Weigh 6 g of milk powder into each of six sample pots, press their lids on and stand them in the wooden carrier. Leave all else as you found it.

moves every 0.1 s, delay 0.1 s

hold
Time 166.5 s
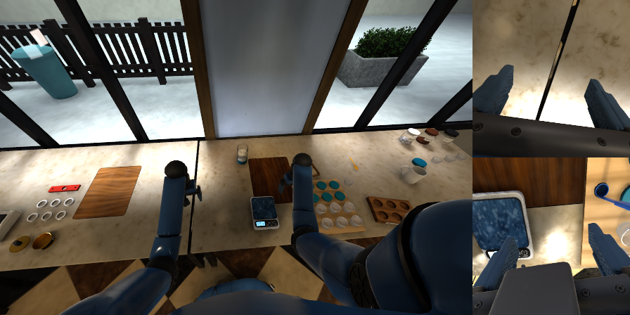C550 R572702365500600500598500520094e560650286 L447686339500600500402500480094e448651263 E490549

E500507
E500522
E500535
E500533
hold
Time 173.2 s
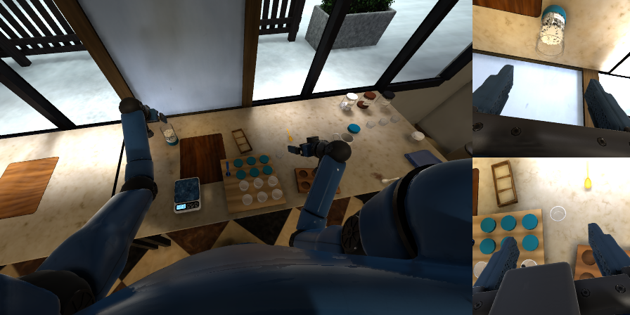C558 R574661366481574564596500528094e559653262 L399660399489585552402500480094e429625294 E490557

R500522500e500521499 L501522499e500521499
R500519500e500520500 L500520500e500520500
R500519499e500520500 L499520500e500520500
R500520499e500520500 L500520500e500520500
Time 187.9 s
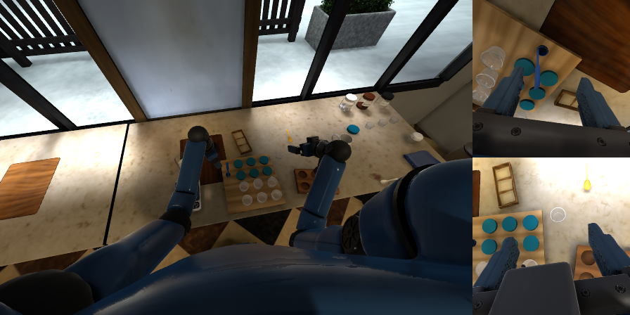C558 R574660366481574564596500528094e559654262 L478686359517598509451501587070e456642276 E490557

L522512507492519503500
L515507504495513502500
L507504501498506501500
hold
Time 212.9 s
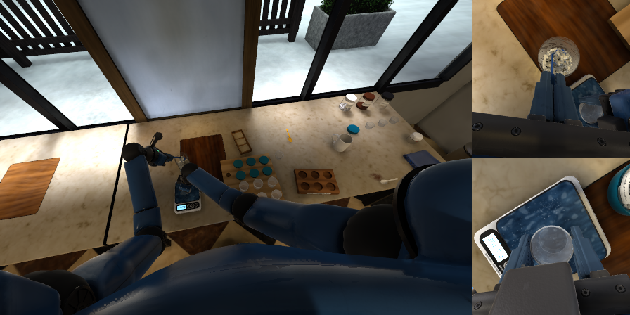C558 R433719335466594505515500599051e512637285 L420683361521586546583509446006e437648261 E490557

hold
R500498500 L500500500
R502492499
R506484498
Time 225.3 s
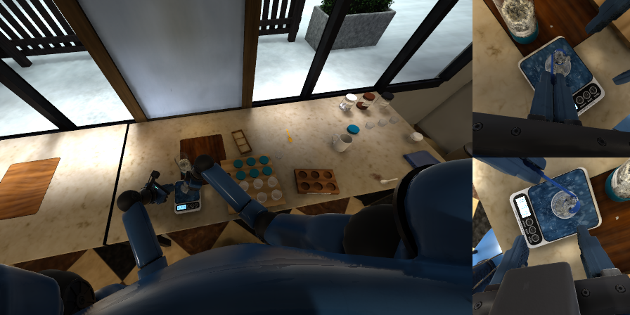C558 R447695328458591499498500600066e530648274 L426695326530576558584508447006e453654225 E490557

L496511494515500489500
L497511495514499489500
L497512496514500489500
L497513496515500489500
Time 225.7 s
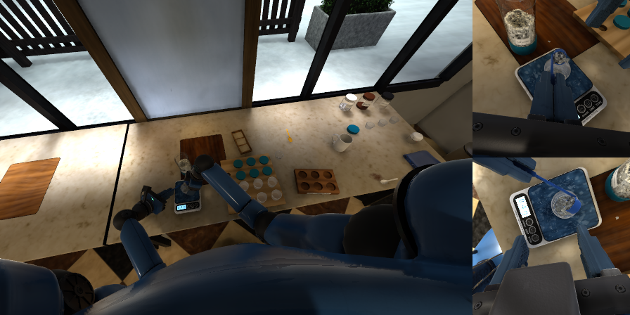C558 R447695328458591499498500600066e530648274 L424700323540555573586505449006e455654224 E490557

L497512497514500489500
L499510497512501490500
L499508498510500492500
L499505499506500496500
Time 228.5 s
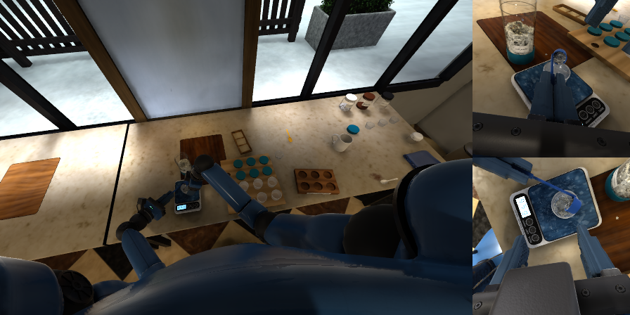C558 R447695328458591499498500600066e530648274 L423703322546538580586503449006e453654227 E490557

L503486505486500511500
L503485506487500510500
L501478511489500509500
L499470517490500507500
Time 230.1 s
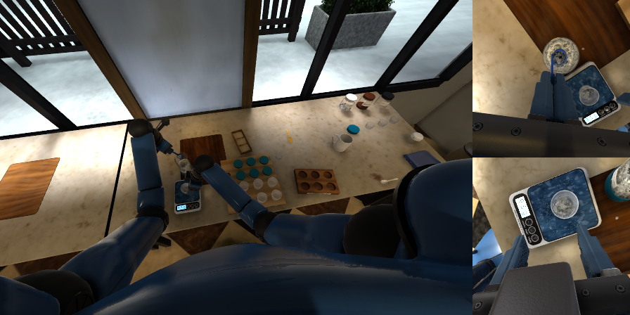C558 R447695327458591499498500600066e530648274 L421673364507596527582510444006e437641276 E490557

L507523507487500511500
L507526507489500509500
L507530504492500506500
L507532501495500503500
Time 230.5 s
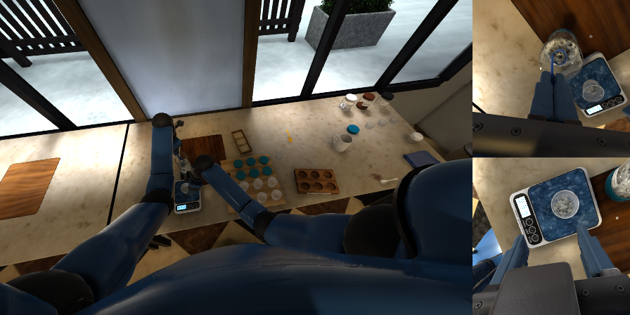C558 R447695328458591499498500600066e530648274 L425684368490599504580510441006e441634287 E490557

L504527500
L501519500501501501500
L498512500502501503500
L497507500502500506500
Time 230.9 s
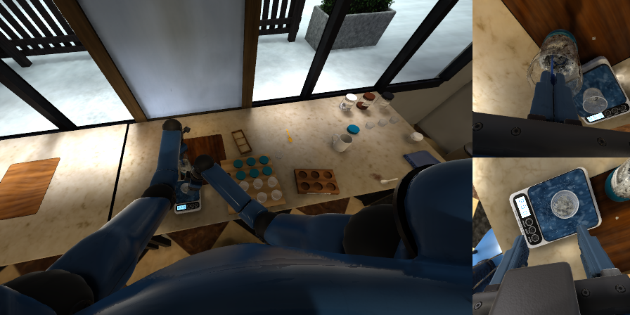C558 R447695328458591499498500600066e530648274 L427696369486599499580511441006e443632290 E490557

L496498501503499509500
L496489502503500510500
L497480501502500505500
L497475500502500498500
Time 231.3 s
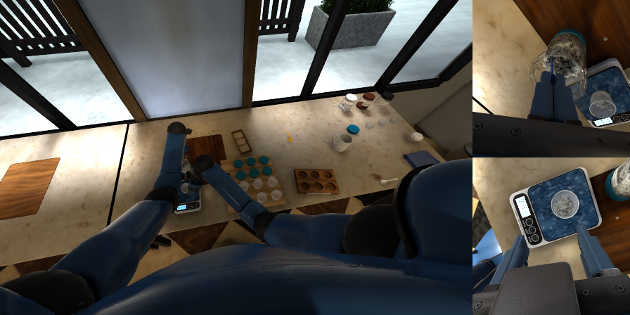C558 R447695328458591499498500600066e530648274 L425697369477597502578520441006e445634288 E490557

L497480497502500491500
L498487494502500486500
L497491493506501485500
L495492492510501486500
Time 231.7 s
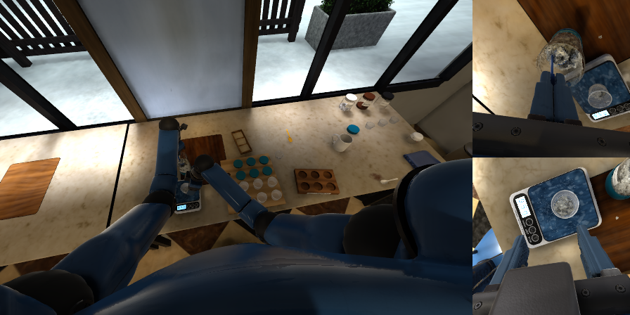C558 R447695328458591499498500600066e530648274 L424688369483598506579517442006e442636285 E490557

L494494490512500488500
L494494490514500489500
L494495491515500489500
L493495491514500489500
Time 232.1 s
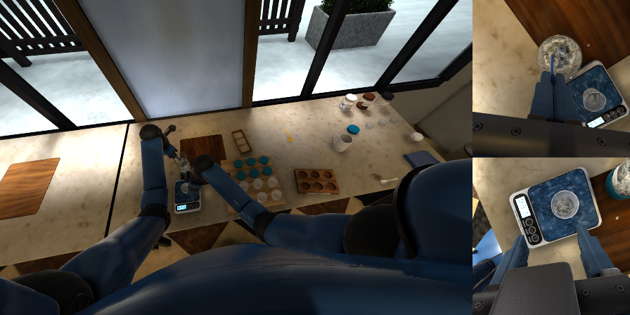C558 R447695328458591499498500600066e530648274 L422684364505597525582511444006e438643274 E490557

L494495492513500489500
L495492494511500491500
L499481499502500498500
L504470503493500505500
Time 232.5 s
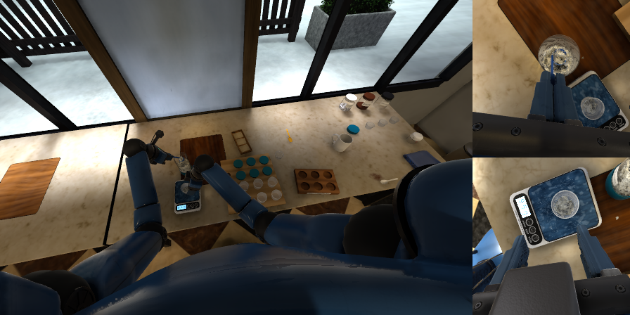C558 R447695328458591499498500600066e530648274 L419682361519588543583509446006e436648263 E490557

L507470498490500508500
L509478487491500507500
L510489474494500505500
L509499465496500503500
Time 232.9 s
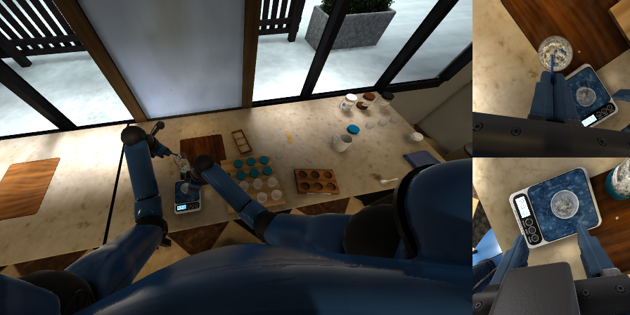C558 R447695327458591499498500600066e530648274 L421670359511594533583510445006e437645268 E490557

L508510462497500501500
L508518465
L507526469501500499500
L507531472502500499500
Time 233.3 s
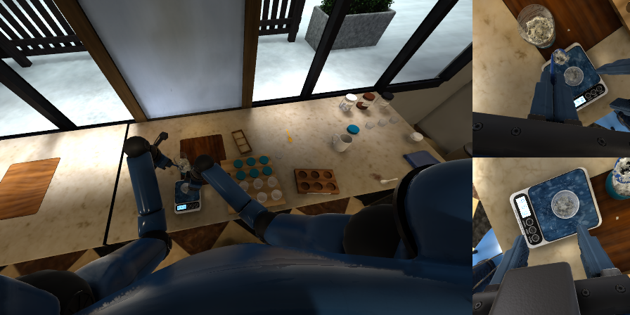C558 R447695328458591499498500600066e530648274 L426673344508595529582510444006e441650257 E490557

L506533474503500498500
L505531475503501497500
L502522481507500495500
L497514488511500492500
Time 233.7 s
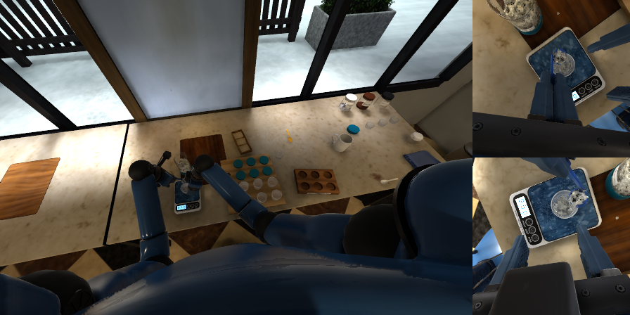C558 R447695328458591499498500600066e530648274 L428687332512594533582509444006e446654239 E490557

L495510491513500490500
L495509492514500489500
L496509493514500489500
L496509494514500489500
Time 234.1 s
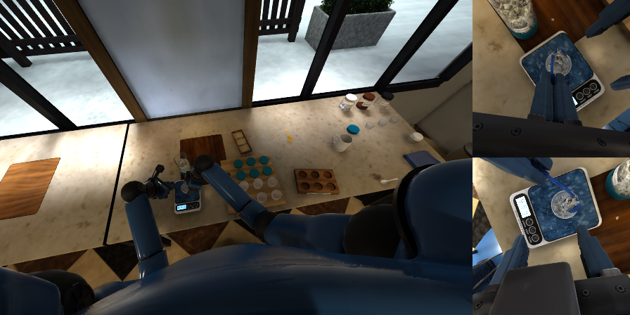C558 R447695328458591499498500600066e530648274 L427693327524583550584508446006e450654228 E490557

L496509495512499491500
L496507496510499493500
L498504498506500496500
hold
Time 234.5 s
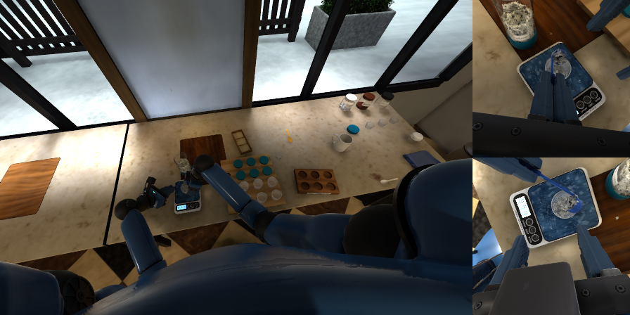C558 R447695328458591499498500600066e530648274 L425696325534568565585507448006e454654224 E490557

hold
hold
hold
hold
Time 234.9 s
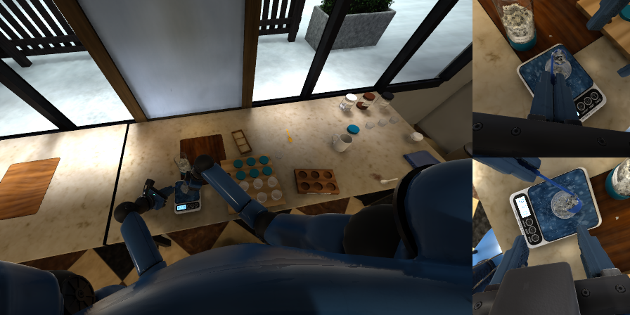C558 R447695328458591499498500600066e530648274 L425697325535567566585507448006e454654224 E490557

hold
hold
L499510497510501491500
L498518494518501485500
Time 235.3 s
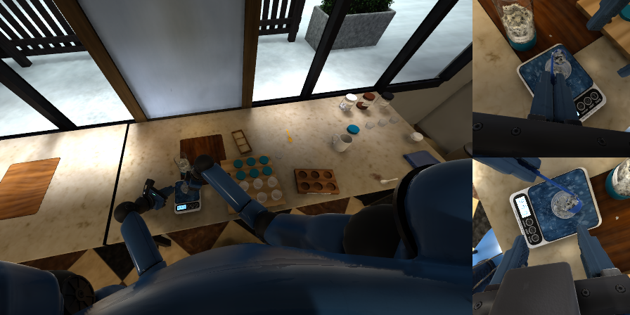C558 R447695328458591499498500600066e530648274 L425697325535567566585507448006e454654224 E490557

L499507497507499495500
L502492503491499508500
L503490503490500509500
L501496501496500503500
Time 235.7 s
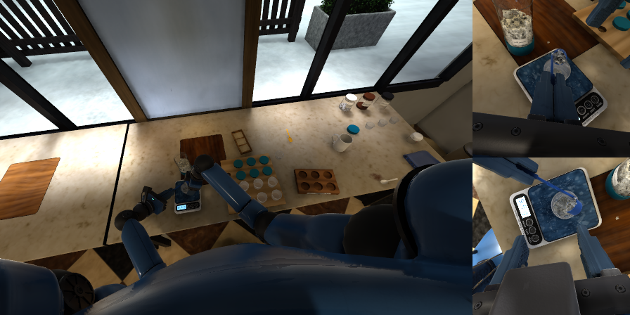C558 R447695328458591499498500600066e531648274 L425700324539559570585505448006e455654224 E490557

hold
hold
hold
hold
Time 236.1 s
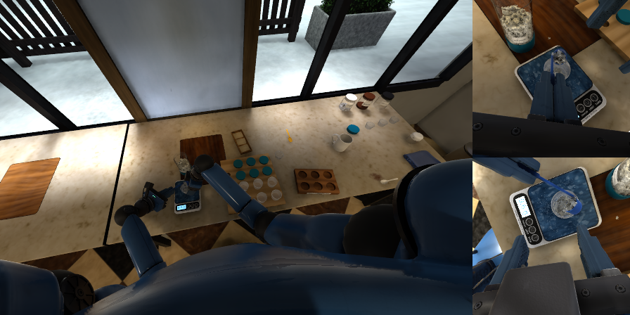C558 R447695328458591499498500600066e530648274 L425699324537563568585506448006e454654224 E490557

hold
L499509497511500492500
L497518494521500483500
L494518493522500483500
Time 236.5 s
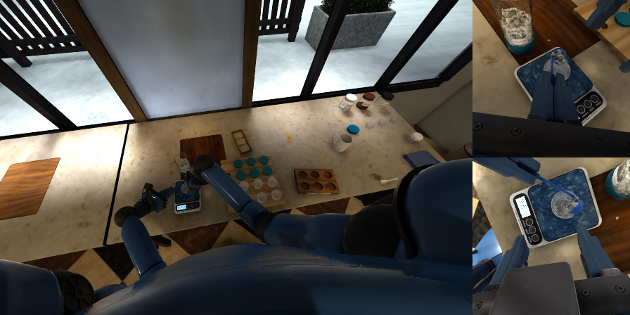C558 R447695328458591499498500600066e530648274 L425700324541556572585505448006e455654224 E490557

L497504498506500496500
L501491503490500508500
L503490502490500508500
L502495500497499503500
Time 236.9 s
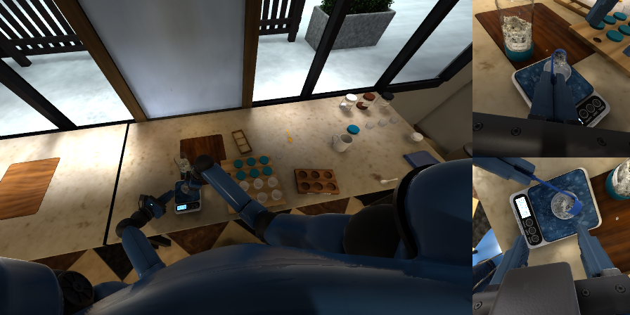C558 R448695328458591499498500600066e531648274 L424704323546541579586503449006e455654225 E490557

hold
L499500500500500500500
hold
hold
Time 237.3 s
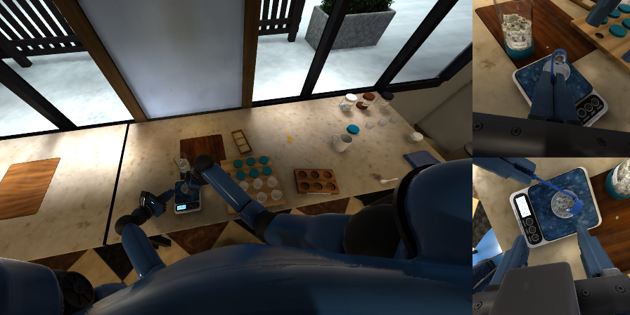C558 R447695328458591499498500600066e530648274 L424702323543548576586504449006e455654225 E490557

hold
L500508498509500493500
L499516497517500486500
L496516496519500485500
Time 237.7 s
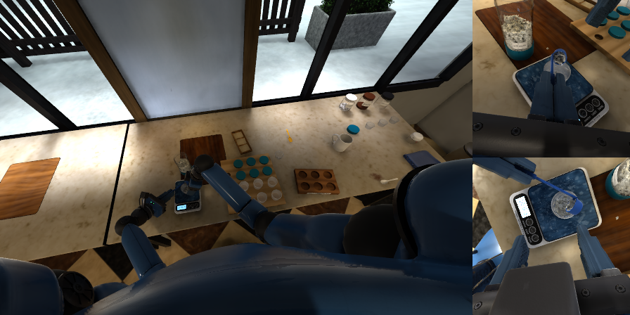C558 R447695328458591499498500600066e530648274 L424702323544546577586504449006e454654226 E490557

L497503499505500497500
L501491502490500508500
L503489501489500509500
hold
